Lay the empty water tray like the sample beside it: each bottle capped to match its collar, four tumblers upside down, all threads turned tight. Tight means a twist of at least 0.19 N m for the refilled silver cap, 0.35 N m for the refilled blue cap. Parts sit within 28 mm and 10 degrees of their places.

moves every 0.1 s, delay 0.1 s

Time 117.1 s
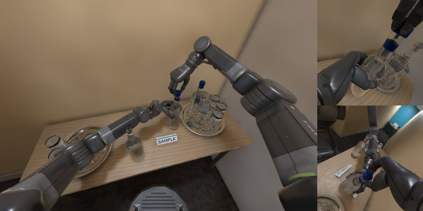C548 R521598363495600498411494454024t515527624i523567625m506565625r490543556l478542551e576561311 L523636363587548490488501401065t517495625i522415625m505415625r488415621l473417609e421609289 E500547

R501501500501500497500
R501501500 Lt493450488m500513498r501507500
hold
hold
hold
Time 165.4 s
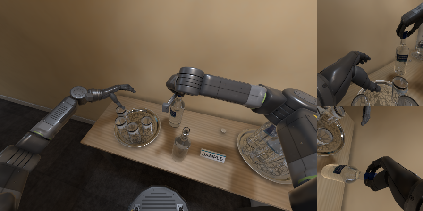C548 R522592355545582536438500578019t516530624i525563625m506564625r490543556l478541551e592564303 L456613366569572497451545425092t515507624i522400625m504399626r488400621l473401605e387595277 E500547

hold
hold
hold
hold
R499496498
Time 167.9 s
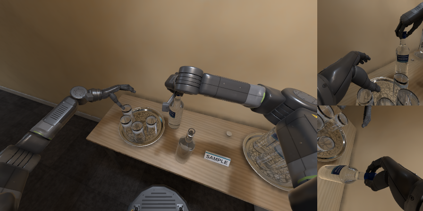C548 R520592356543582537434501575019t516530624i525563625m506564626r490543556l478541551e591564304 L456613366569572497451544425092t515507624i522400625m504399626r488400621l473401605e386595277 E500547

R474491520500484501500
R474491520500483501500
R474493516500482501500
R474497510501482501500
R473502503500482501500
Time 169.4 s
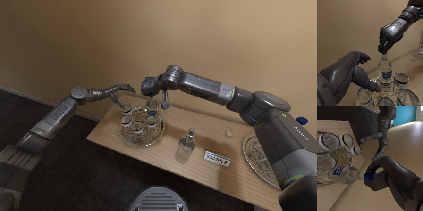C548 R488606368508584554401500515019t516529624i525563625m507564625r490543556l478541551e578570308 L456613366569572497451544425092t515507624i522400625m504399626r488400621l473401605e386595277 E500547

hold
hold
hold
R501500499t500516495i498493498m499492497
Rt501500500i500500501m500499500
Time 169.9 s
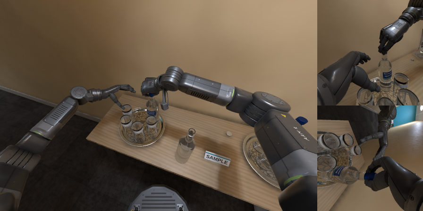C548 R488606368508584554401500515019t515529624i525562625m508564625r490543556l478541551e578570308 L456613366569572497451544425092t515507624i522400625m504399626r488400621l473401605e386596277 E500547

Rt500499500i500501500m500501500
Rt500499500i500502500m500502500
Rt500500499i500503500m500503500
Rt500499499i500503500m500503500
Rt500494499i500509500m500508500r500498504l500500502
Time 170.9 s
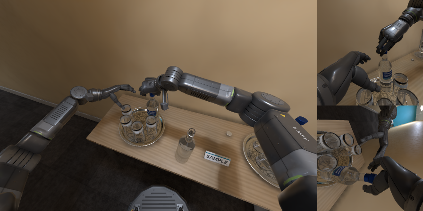C548 R488606369508583554401500515056t515510624i524581625m507581625r490541563l479539556e578571308 L456613366569572497451545425092t515507624i522400625m504399626r488400621l473401605e386596277 E500547

Rr500500502l500500502
hold
Rr500500502
Rr500499501
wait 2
R501496499
R501492499
R501484499
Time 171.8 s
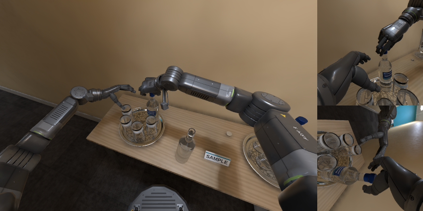C548 R488605369508584554401500515056t515511624i524582625m506582625r490540566l478540559e578570308 L456613366569572497451544425092t515507624i522400625m504399626r488400621l473401605e386596277 E500547

R501474499
R501466498
R502463497
R503468496
R504477495
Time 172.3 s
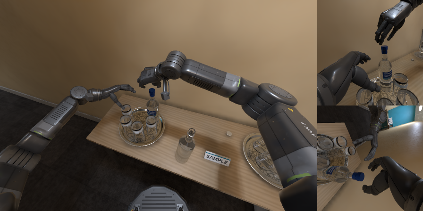C548 R488590368508583554401500515056t515511624i524582625m506582625r490540566l478540559e578564310 L456613366569572497451545425092t515507624i522400625m504399626r488400621l473401605e386596277 E500547

R504487495
hold
R502498499
hold
hold
R501499499e503490500
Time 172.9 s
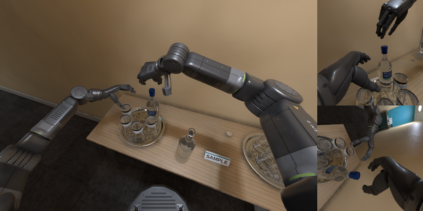C548 R489586367508584554401500515056t515511624i524582625m506582625r490540566l478540559e579560310 L456613366569572497451544425092t515507624i522400625m504399626r488400621l473401605e386596277 E500547

Re505479500
Re504471500
Re504470499
Re501469499
Re499470498
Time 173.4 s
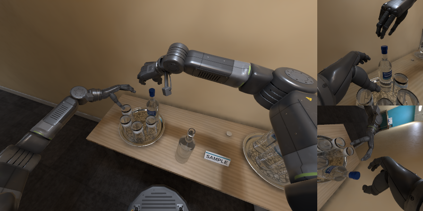C548 R489586367508583555401500516056t515511624i524582625m506582625r490540566l478540559e581549310 L456613366569572497451545425092t515507624i522400625m504399626r488400621l473401605e386595277 E500547

Rl500499501e498469497
R501498499
hold
hold
hold
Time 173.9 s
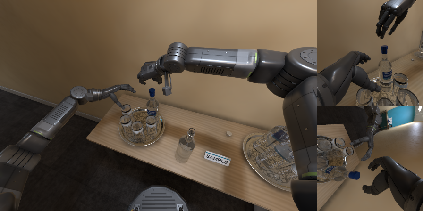C548 R489586367508583554401500515056t515511624i524582625m506582625r490540566l478539560e581538309 L456613366569572497451544425092t515507624i522400625m504399626r488400621l473401605e386595277 E500547

hold
B492498498
B477496495
B462493492
B454491491
B453491491
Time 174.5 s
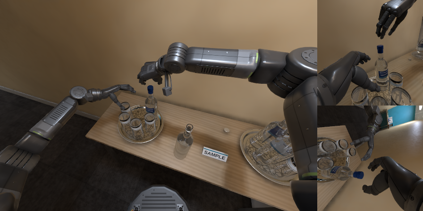C548 R489586365508584554401500516056t515511624i524582625m506582625r490540566l478539560e582538305 L456614364569572497451544425092t515507624i522400625m504399626r488400621l473401605e386595273 E500547

B460493492
B474496494
hold
hold
hold
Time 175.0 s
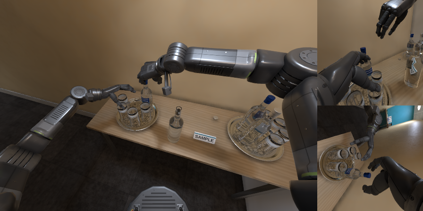C547 R488585369508583555401500515056t515511624i524582625m506582625r490540566l478539560e580539312 L456612368569572498451545425092t515507624i522400625m504399626r488400621l473401605e386596281 E500547

hold
hold
hold
hold
hold
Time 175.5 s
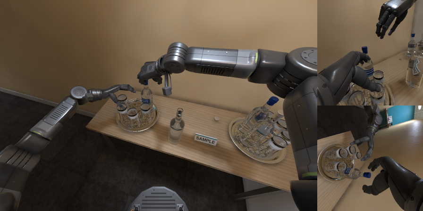C548 R489585367508583555401500515056t515511624i524582625m506582625r490540566l478539560e581538309 L456613366569572497451545425092t515507624i522400625m504399626r488400621l473401605e386595277 E500547

hold
hold
R508502499499502501500t500502501i500499500m500499500 L504498497499500500500
R516507498499505502500t500504500i500498500m500498499 L507498494498500499500
R529515499497508503500t501510500i500495500m500495499r500501498l501501498 L512499492496500497500
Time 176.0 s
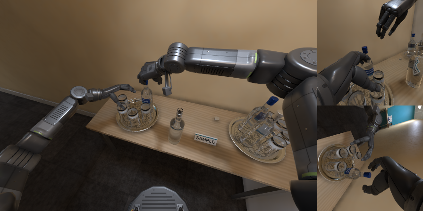C548 R490586367509584554401500516056t515511624i524582625m506582625r490540566l478539560e581539308 L456613366569572497451544425092t515507624i522400625m504399626r488400621l473401605e386595277 E500547

R539521500496511504500t500503500i500498500m500498500r500501500l501500500 L517500491493500496500
R546525502495514505500t500498500i500501500m500501500r500500501 L520500490492500496500
R547526501495514505500l500500501e531515484 L520499490492499496500
R547526501494514505500m500501500e529514483 L520500489492499496500
R547526501494515505500e526515483 L520500488492500496500
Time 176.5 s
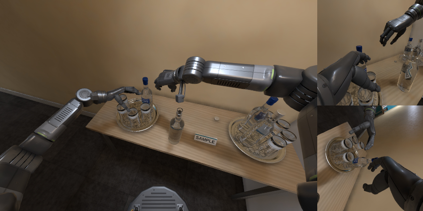C548 R509598367512588545407494537051t515514624i524580625m506580625r490540566l479539560e595546302 L464613361574567489454538420092t515507624i522400625m504399626r488400621l473401605e387597277 E500547

R548527501494515505500e526516481 L520500488492500496500
R547526501495514505500e523514481 L519499489492500495500
R547527501495514505500e522513480 L519500489492500495500
R548528501495515505500 L520501489492500496500
R546528503495514505500 L519501490493499496500
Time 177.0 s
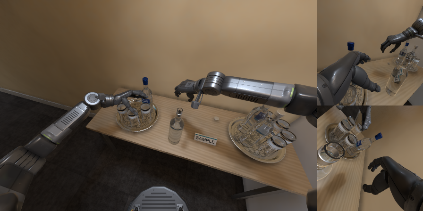C548 R535613368514594532421491561052t515513624i524580625m506580625r490540566l479539560e609554292 L475614355579558480457529414092t515507624i522400625m504399626r488400621l473401605e388598277 E500547

R545529504495514505500 L519503491493499496500
R544531504495513504500 L519506491492500496500
R543531504495513504500 L519507492492500495500
R544532505495514505500e506508491 L519508493492500495500
R542532505495513505500 L519509493492500496500
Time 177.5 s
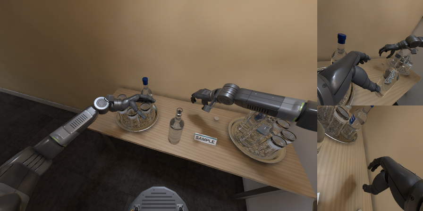C548 R559630369512597519440491580052t515513624i524580625m506580625r490540566l479539560e616561283 L485616350583548472459519411092t515507624i522400625m504399626r488400621l473401605e392602278 E500547

R543532505495513504500 L519508493492500496500
R543532505495513504500 L518508493492499496500
R543531505495513504500 L518508493492499495500e509506502
R542531505496513504500 L518509493492500495500
R541530505496513504500 L518508493493500496500
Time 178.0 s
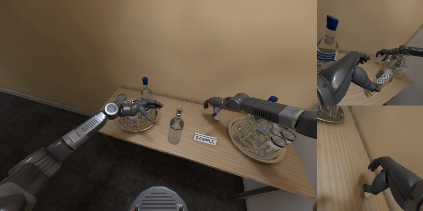C548 R582648372506600507463496593052t515513624i524580625m506580625r490540566l479539560e616567282 L496621347587537466461508408092t515507624i522400625m504399626r488400621l473401605e397606279 E500547

R538528504496512504500 L517507493493499497500
R529520503497509503500 L512505494495499497500
R519512501498506502500 L507503496497500498500
R507505500 L502501498
hold
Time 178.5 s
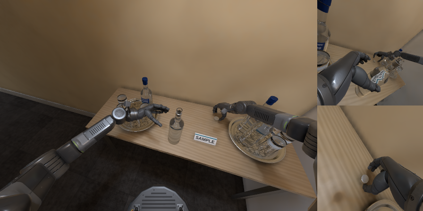C548 R599662373499600500481500598052t515513624i524580625m506580625r490540566l479539560e612575283 L503624344589528463462500408092t515507624i522400625m504399626r488400621l473401605e402609279 E500547

R499498500
hold
hold
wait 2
R498498499
R497498499
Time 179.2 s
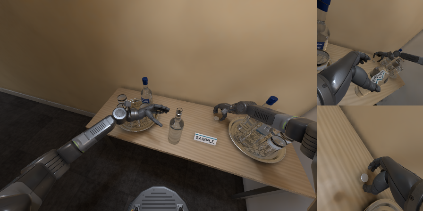C548 R600662374500600500481500598052t515513624i524580625m506580625r490540566l479539560e612575283 L504624344589528463462500408092t515507624i522400625m504399626r488400621l473401605e402609279 E500547

hold
hold
R499498500
hold
R499503499t500505500i500495500m500495500
R499512499
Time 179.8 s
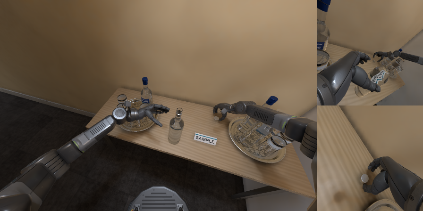C548 R600662374500600500481500598052t515513624i524580625m506580625r490540566l479539560e612575283 L504624344589528463462500408092t515507624i522400625m504399626r488400621l473401605e402609279 E500547

R499517499t500505500i500495500
R499516499t500504500i500495500m500496500
R499510499t500504500i500495500m500496500
R499503499t500504500i500495500m500496500
Rt500504500i500495500m500496500
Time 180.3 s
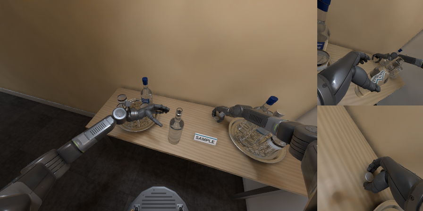C548 R600670374500600500481500598036t515520624i524572625m506572625r490540566l479539560e608581284 L504624344589528463462500408092t515507624i522400625m504399626r488400621l473401605e402609279 E500547

Rt500504500i500496500m500496500
Rt500504500i500496500m500496500
Rt500504500i500495500m500496500
Rt500499500i499500500m500496500
Rt500505499i499498499m500499499r500500499
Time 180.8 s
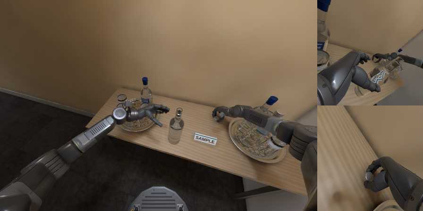C548 R600670374500600500481500598028t515524625i524566626m506567625r490540566l479539560e608581284 L504624344589528463462500408092t515507624i522400625m504399626r488400621l473401605e402609279 E500547

Rt501516496i499494498m500495498r500500497l500500498
Rt502524493i499490497m500492497l501500497
Rm499491497r500500497
Ri499488497m499489496r500500497l501501497
Rt502521494r500500497
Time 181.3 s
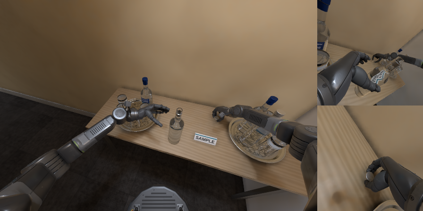C548 R600670374500600500481500598025t515527624i524566625m506567625r490540563l479539557e608581284 L504624344589528463462500408092t515507624i522400625m504399626r488400621l473401605e402609279 E500547

Rm500488496r500500497l500500498
Rt502522493r500500497l500500498
R499494499t502523492l500500498e502493502 L500500498t500499500m500501500
R499487499t502524492i498488496m500488495r500501497l500501498 L502501497
R499475498l500501498 L507504495
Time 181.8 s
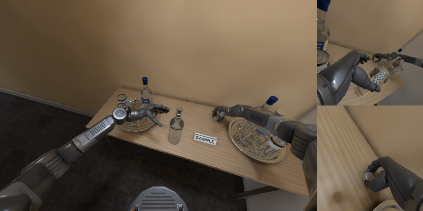C548 R600668374500600500481500598024t515527624i524565625m506567625r491540559l479540553e609580284 L504624344589528463462500408091t515506624i522400625m504400626r488400621l473401605e402609279 E500547

R497462497500498500500 L512507494
R491455494500494500500r499501499l500501499 L515510493
R483456490500489500500 L516511492
R476459487500485500500 L517512491
R473461486500482500500r500502499 L517512492
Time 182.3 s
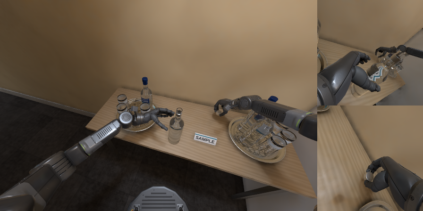C548 R595648371500600500470500595024t515527624i524565625m507567625r490541557l478542551e616568280 L512629340589528463462500408091t515506624i522400625m504400626r488400621l473401605e406612278 E500547

R472463485499481500500e508484492 L517511492
R471463484499480500500 L516511492
R471463484500480500500 L513509494
R471463484500481501500 L509506495
R471463484499481501500 L504502497
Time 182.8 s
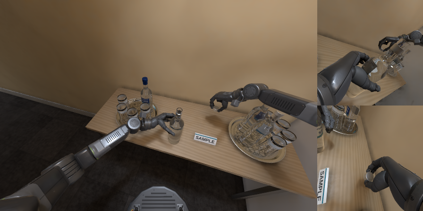C548 R580629363500600501439500579024t515527624i524565625m507567625r490543556l478542551e621561275 L520635337589527463462500408091t515506624i522400625m504400626r488400621l473401605e413616277 E500547

R471463484499480500500 L501501498
R471463485500481500500
R471463485500481500500e498490504
R472465485500481500500e497488506
R471469485499481501500
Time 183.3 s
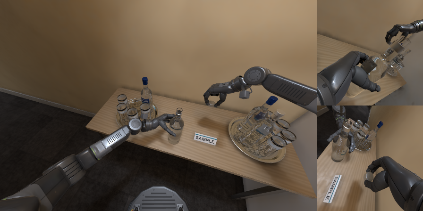C548 R565610355500600501415500552024t515527624i524565625m507567625r490543556l478542551e621556276 L521636337589528463462500408091t515506624i522400625m504400626r488400621l473401605e414617277 E500547

R471476485499481500500
R471481487500481500500t503524492
R472486488500480500500
R472488488499481500500
R472488488499481500500
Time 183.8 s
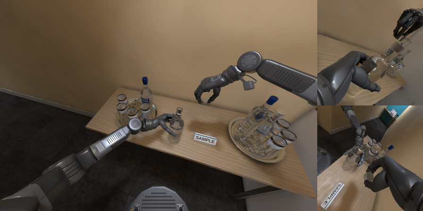C548 R550599349500600500402500518024t516527624i524565625m507566625r490543556l478542551e617553282 L521636336589528463462500408091t515506624i522400625m504400626r488400621l473401605e414616277 E500547

R471488487500481500500
R471488487500481500500e486494515 L499498499
R472488487500481500500
R472487488500481500500
R471488488500481500500
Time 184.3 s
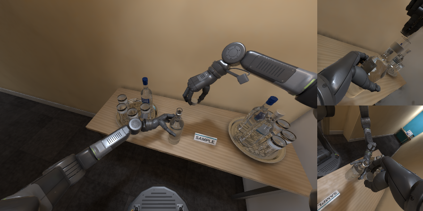C548 R535594342500600500402500483024t516527624i524565625m507566625r490543556l478542551e609551291 L521636337589528463462500408091t515506624i522400625m504400626r488400621l473401605e414616277 E500547

R472488488500482500500
R472488488500482500500
R477490490500485500500
R485493493500490500500
R492500495500494500500
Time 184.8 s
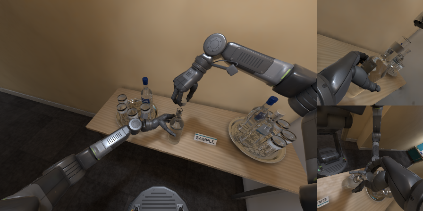C548 R522588337500600500412500453024t516527624i524565625m507566625r490543556l478542551e599550300 L521636336589527463462500408091t515506624i522400625m504400626r488400621l473401605e414616277 E500547

R496508497e497501502
R499515498e499504501
R500516499e500508500
R500513499e500508500
Re500503500
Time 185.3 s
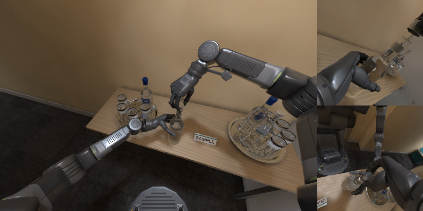C548 R521595337500600500413500450024t516527624i524565625m507566625r490543556l478542551e597552302 L521636337589528463462500408091t515506624i522400625m504400626r488400621l473401605e414617277 E500547

R500501499
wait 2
Lt500494500i499505500m500504500r500506500l500505502
hold
Lt500495500i500504500m500504500r500506500l500505502
Lt500495500i500504500m500505500r500506500l499506501
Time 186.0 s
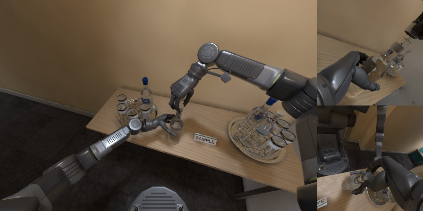C548 R521595337500600500413500450024t516527624i524565625m507566625r490543556l478542551e597553301 L521636336589528463462500408082t515501624i521404626m504403626r488404621l473407608e414617277 E500547

Lt500495500i500504500r500506500l499505501
Lt500495500i500504500m500505500r500506500l499503500
Lt500495500i500504500m500505500r500506500l499496499
Lt499500500i500504500m500505500r500505500l499494498
Li500504500m500505500r500500501
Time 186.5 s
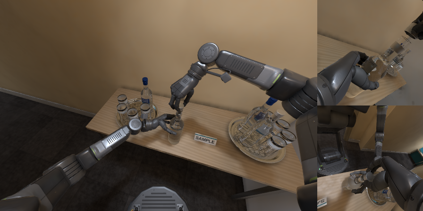C548 R521595337500600500413500450024t516527624i524565625m507566625r490543556l478542551e597553301 L521636337589528463462500408071t515496624i521410626m504410626r488412621l473415610e414617277 E500547

Li500504500m499500500
Lt500491500m500502499r500501500
Lt502471498i500512500m500507499r500502500l499497499
Lt503455491i500521498m500513498r500505499l499498500
Lt504451488i499525497m500515498r500507500
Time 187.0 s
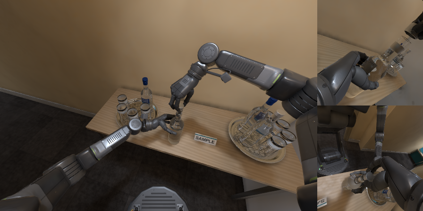C548 R521595337500600500413500450024t516527624i524565625m507566625r490543556l478542551e597553301 L521636336589528463462500408067t515494624i521413626m504411625r488412622l473413610e414617277 E500547

L500500500t504451487i499527496m500517498r500508500
L500503500l500501500
L499505500
L499507499499500500500t502451486
L499508499
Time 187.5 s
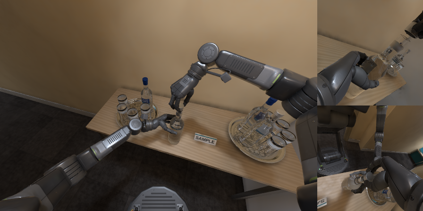C548 R521595337500600500413500450024t516527624i524565625m507566625r490543556l478542551e597553302 L521637337589527463462501408064t518492625i521414625m504412625r487413622l473413610e415617277 E500547

Lt499451486i499527496l500501500
hold
Lt497451486r500507500l500501500
hold
R502500501498500503500
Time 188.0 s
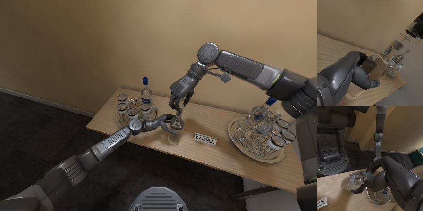C548 R521595337500600500413500450024t516527624i524565625m507566625r490543556l478542551e597553302 L522637337589527463461501408064t520492625i522414625m505412625r488413622l473414610e416618277 E500547

R504501503496500507500 Lt495451486l500501500
R507503505494500510500
R507504505494500510500
R504504503495500507500
R501504501
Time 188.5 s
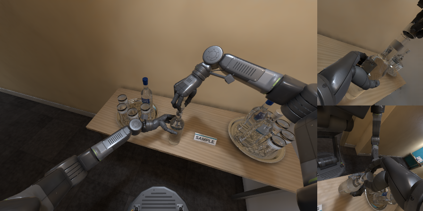C548 R523596338488599493414486451024t516527624i524565625m507566625r490543556l478542551e599558301 L522637337589527463461501408064t519493624i522414625m505412625r488414622l473415610e415618277 E500547

R498503500 Lt494451486m500516497r501507499l500501500
R496502499
R496500498
R496499498 Lt493450486m500515498r500507500
R496499499501500499500
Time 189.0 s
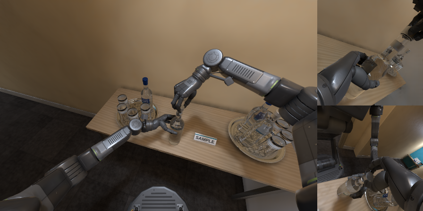C548 R522598338485598491414483451024t516527624i524565625m507566625r490543556l478542551e599559301 L522637337589527463461501408064t519493624i522414625m505413625r489414621l473416610e415618277 E500547

R497500499503500497500
R497500499504500494500e499490502
R497500499504500492500
R498500500504500492500
R499501501504500493500
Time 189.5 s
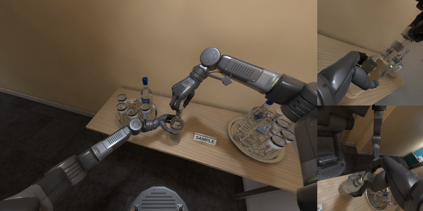C548 R521598337493600496413492451024t516526624i524565625m507566625r490543556l478542551e598556301 L522636337589526463461501408064t517493624i522415625m505413625r488413621l473416610e415617277 E500547

R500502501503500496500
R501502501 Lt493450486l501501500
hold
hold
hold
